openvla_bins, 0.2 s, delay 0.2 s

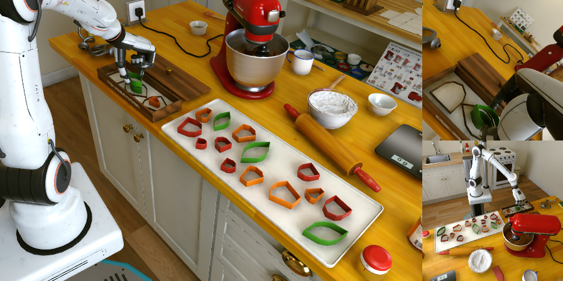R -268 -228 1236, -5 75 66, 58 -51 63, 22, tips 21 36 176, 21 95 178, 10 63 91, -15 60 81, -31 59 74. Base. Camera 1649, 6 -74 -67

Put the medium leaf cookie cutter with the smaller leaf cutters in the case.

129 128 129 128 130 128 13 128 128 128 128 128 128 128 128 128 128 128 128 128 128 128 128 128 128
